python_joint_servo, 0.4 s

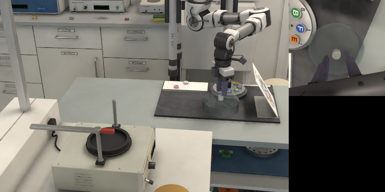R joints -60 102 90 92 78 91 29, 767 127 99, -1 1 -100, 88 47 -1, 36. Torso joints 623. Camera 2354 97 909, -87 -17 -47, -17 98 -4
arm.servo_j([-1.046, 1.780, 1.570, 1.610, 1.365, 1.581, 0.513])
arm.gripper.move(0.036)
torso.move(0.623)

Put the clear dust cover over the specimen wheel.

arm.servo_j([-1.048, 1.772, 1.579, 1.620, 1.376, 1.569, 0.507])
